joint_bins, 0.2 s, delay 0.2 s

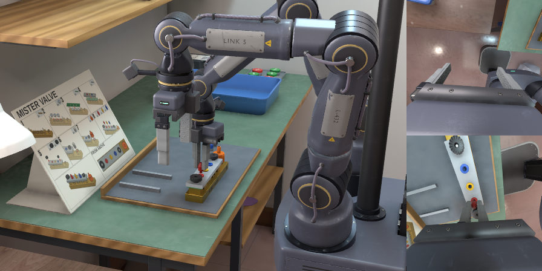R joints -58 45 -49 108 18 47 103, 417 -81 903, 0 0 -100, -99 17 0, 13. L joints -4 -7 -12 95 -21 90 -8, 327 362 1134, 0 0 -100, 0 -100 0, 110. Torso joints 493. Base. Camera -96 1501 1630, 29 -89 -36, -95 -31 2

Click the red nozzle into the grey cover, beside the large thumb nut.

130 131 130 129 130 124 127 0 128 128 128 128 128 128 128 255 128 128 128 128
